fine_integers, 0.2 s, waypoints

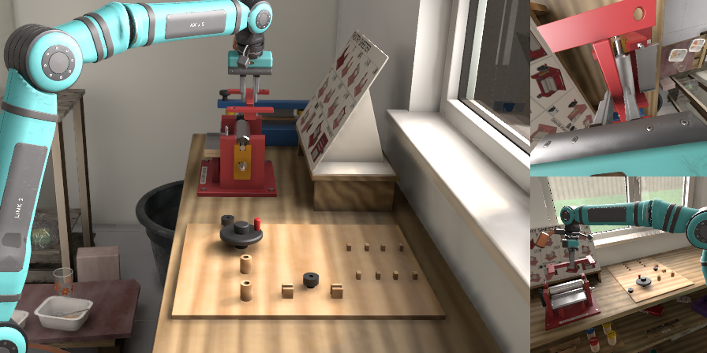R 357 708 1031, -8 19 -98, -92 -40 0, 18. Base. Camera 994 -902 1459, -32 88 -35, 94 35 2
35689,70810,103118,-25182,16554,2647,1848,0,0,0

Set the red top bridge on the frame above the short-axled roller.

32833,74029,102053,-25162,16522,2736,14,-1,-10,-1
